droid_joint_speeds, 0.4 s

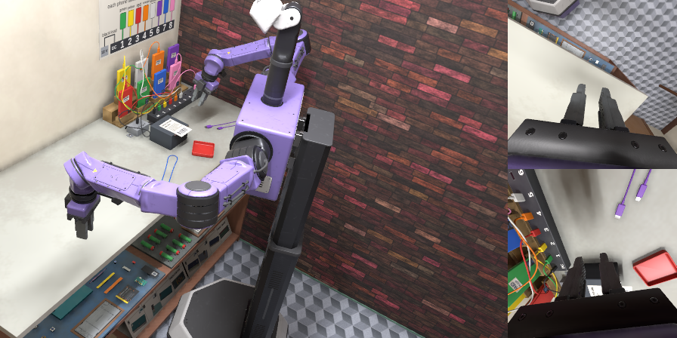R joints 45 112 112 120 72 60 108, 376 -500 142, 25 -2 -97, -91 34 -24, 25. L joints 150 74 20 107 -52 -91 50, 450 420 200, 0 0 -100, 0 100 0, 24. Torso joints 824. Base. Camera 5 1332 1215, 3 -80 -59, -97 -17 18

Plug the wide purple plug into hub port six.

[0.00, -0.09, -0.51, -0.42, 0.61, -0.25, 0.01, 0.73, 0.00, 0.00, 0.00, 0.00, 0.00, 0.00, 0.00, 0.75, -0.002, 0.000, 0.000, 0.000]
